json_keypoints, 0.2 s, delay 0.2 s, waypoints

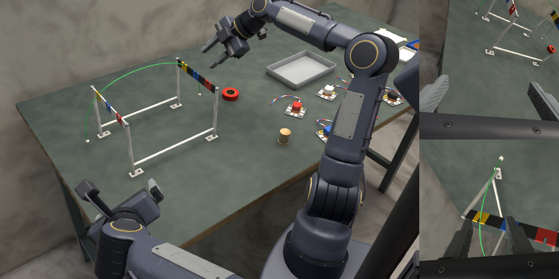R 478 -488 211, 66 10 -75, -64 59 -49, 45. L 451 75 192, 42 -73 -54, -63 -66 41, 110. Camera 167 482 778, 22 -72 -66, -95 -32 4
{"right": {"points": [398.6, -499.5, 300.3, 498.4, -507.4, 226.6, 456.6, -468.7, 194.7]}, "left": {"points": [400.3, 162.3, 257.1, 410.0, 31.7, 218.7, 491.2, 118.0, 165.4]}}

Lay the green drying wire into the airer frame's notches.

{"right": {"points": [373.0, -494.5, 324.1, 473.0, -501.4, 250.5, 431.1, -462.7, 218.8]}, "left": {"points": [400.6, 162.2, 257.5, 410.2, 31.6, 218.9, 491.4, 118.1, 165.7]}}
